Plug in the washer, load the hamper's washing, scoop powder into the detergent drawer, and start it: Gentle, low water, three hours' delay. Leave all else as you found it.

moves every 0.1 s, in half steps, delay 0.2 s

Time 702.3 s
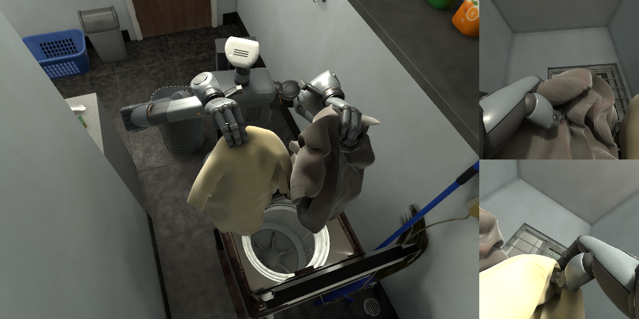C561 R512649342543535417506407464000t517532624i524550625m506549625r487546620e421712398 L575657354480533408456581539001t519456619i525436625m506439626r487444622e619742420

R495496507 L494496505 B520501537
B514501528
R492496506 B508501517
R491496505 L494496505
hold
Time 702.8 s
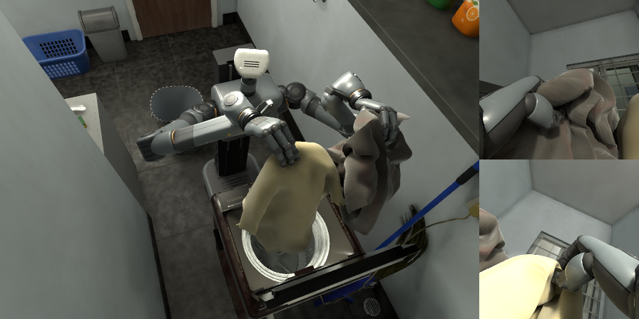C561 R536650333555535424512407465000t517532624i524550625m506549625r487546620e435712378 L596657354494534406451581532001t519456619i525436625m506439626r487444622e628741424

hold
hold
hold
R503500500
hold
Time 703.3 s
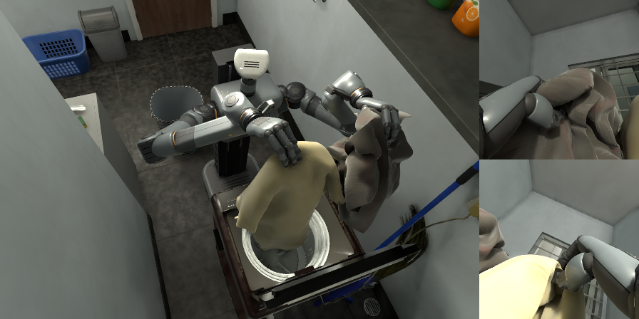C561 R536649333556535425512407466000t517532624i524550625m506549625r487546620e435712378 L596657355494533406451581532001t519456619i525436625m506439626r487444622e628741424

hold
hold
hold
B500500500
hold
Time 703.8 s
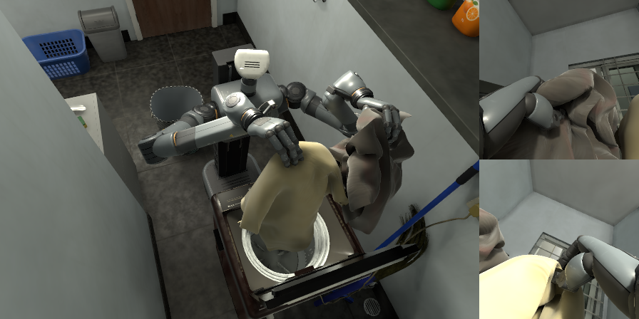C561 R536649333556535425512407466000t517532624i524550625m506549625r487546620e435712378 L597657355494533406451581532001t519456619i525436625m506439626r487444622e628741425

hold
hold
hold
hold
hold
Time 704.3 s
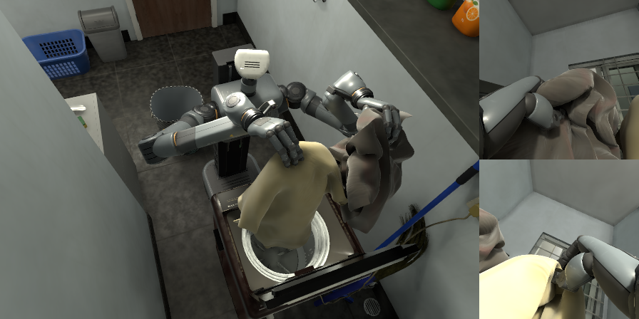C561 R536649333556535425512407466000t517532624i524550625m506549625r487546620e435712378 L597657355494533406451581532001t519456619i525436625m506439626r487444622e628741425

hold
hold
hold
hold
hold
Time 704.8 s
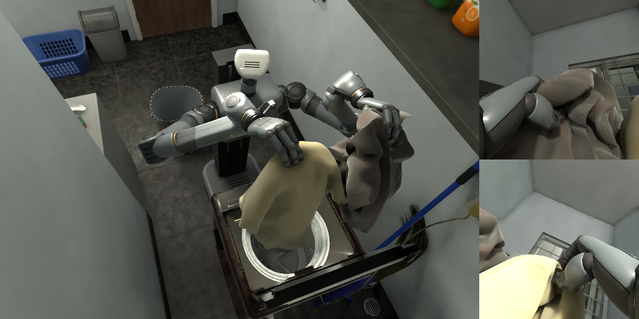C561 R536649333556535425512407466000t517532624i524550625m506549625r487546620e435712378 L597657355494533406451581532001t519456619i525436625m506439626r487444622e628741425

hold
hold
hold
hold
hold
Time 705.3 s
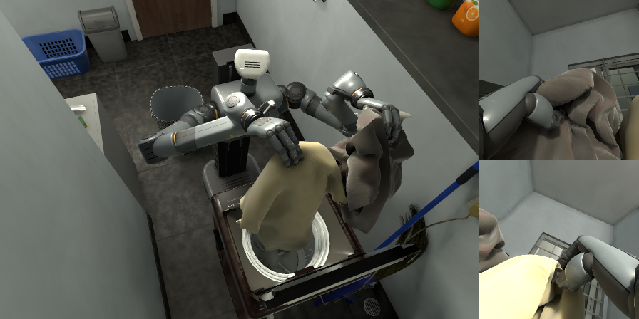C561 R536649333556535425512407466000t517532624i524550625m506549625r487546620e435712378 L597657355494533406451581532001t519456619i525436625m506439626r487444622e628741425

hold
hold
hold
hold
hold
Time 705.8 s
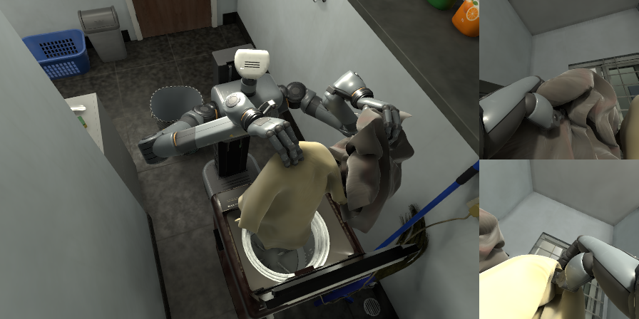C561 R536649333556535425512407466000t517532624i524550625m506549625r487546620e435712378 L597657355494533406451581532001t519456619i525436625m506439626r487444622e628741425

hold
hold
hold
hold
hold
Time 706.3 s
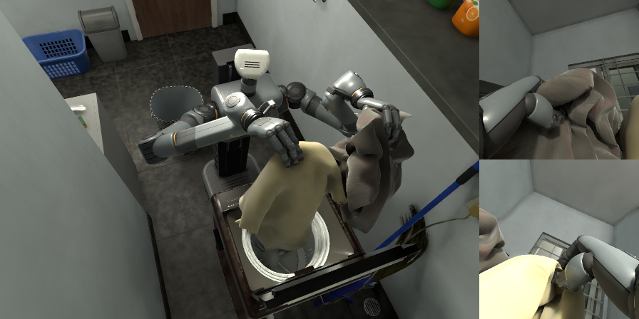C561 R536649333556535425512407466000t517532624i524550625m506549625r487546620e435712378 L597657355494533406451581532001t519456619i525436625m506439626r487444622e628741425

hold
R520512497504498502500 L507500522
R547526491509496505500 L515502544
R572540491513494510500 L526504566
R585548491516492513500 L535506577
R582560491517492512500 L533506581
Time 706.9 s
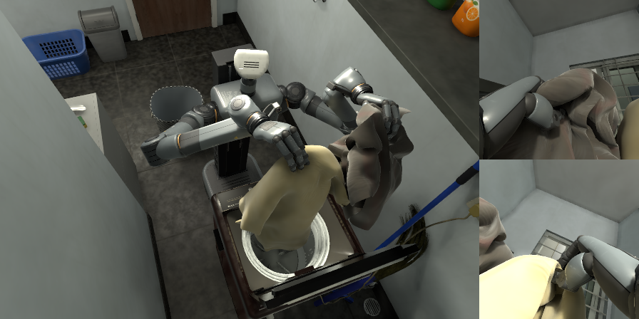C561 R545655332556541428516410460000t517532624i524550625m506549625r487546620e441712375 L599657363494533406451581532001t519456620i525436625m506439626r487444622e631743428

R568572489517494512500e538504483 L527506576501500502500
R553582489516496510500e523508487 L518504565
R540588486513496510500e513516487 L513502551
R528596488511496511500e506524488 L508500529
R521598488511496511500e497528490 L503500508500498500500
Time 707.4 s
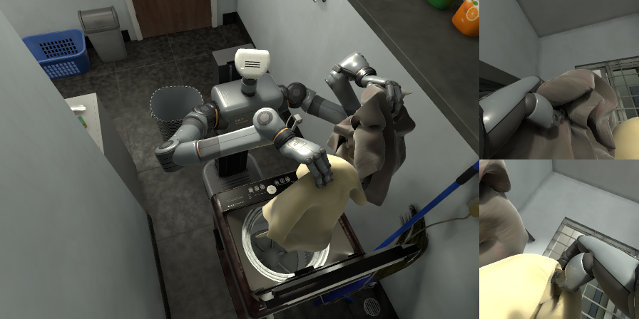C561 R562675329554557439528419449000t517532624i524550625m506549625r487546620e450714370 L607659382494533406450581532001t519456620i525436625m506439626r487444622e635747435

R515600490511498511500e493528491
R509600493511498511500e491530492
R505602496511498511500e489530493
R503602498511498511500e488530494
R502600499511498511500e488528494
